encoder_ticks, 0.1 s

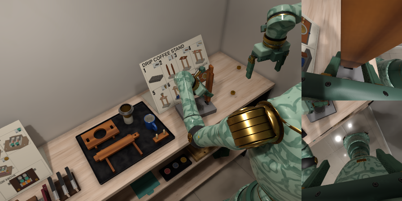R joints 119 9 -83 109 -100 112 -114, 294 26 1232, 0 0 -100, 0 -100 0, 110. L joints 33 12 -9 83 97 -115 -28, 515 123 953, 8 -71 -70, -99 -11 -1, 46. Torso joints 403. Base. Camera -271 561 1824, 68 -11 -72, -25 -96 -9
3402,2146,1107,3288,910,3325,749,110,2421,2180,1946,2994,3156,735,1729,46,403,0,0,2048

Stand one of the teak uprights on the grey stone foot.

3402,2147,1107,3289,910,3325,749,110,2413,2181,1949,2997,3154,740,1721,36,403,0,0,2048
